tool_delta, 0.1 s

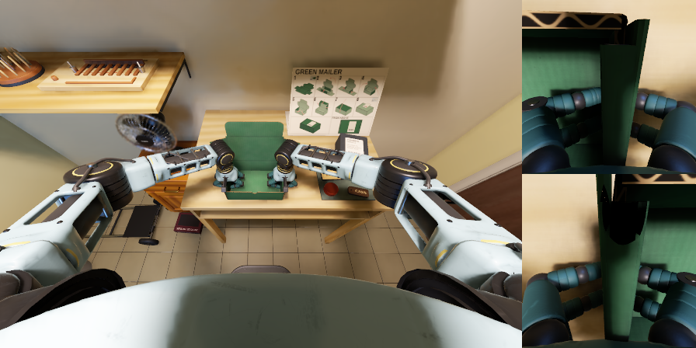R 91 668 361, 2 100 0, -100 2 1, 7, tips 19 -8 109, 19 16 108, -19 15 109, -19 -8 109. L -133 668 360, -2 100 0, -100 -2 0, 7, tips 19 12 109, 19 -11 108, -19 -12 108, -19 12 109. Base. Head 0 58. Camera 1524, 0 85 53, 100 0 0

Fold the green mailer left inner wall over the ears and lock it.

R500500502500500500509t500492500i500506500m500506500r500492500 L500500501500500500509t500505500i500493500m500494500r500506500 B500500500
